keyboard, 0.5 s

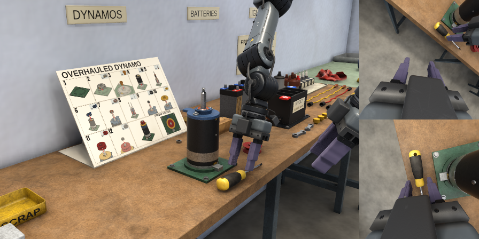R 160 382 825, -25 93 -27, -73 0 68, 41. L 275 274 621, -45 86 25, 28 -13 95, 50. Base. Camera 427, 0 30 95, 100 1 0

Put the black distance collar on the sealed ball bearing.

R> a2 r97 w5 e1
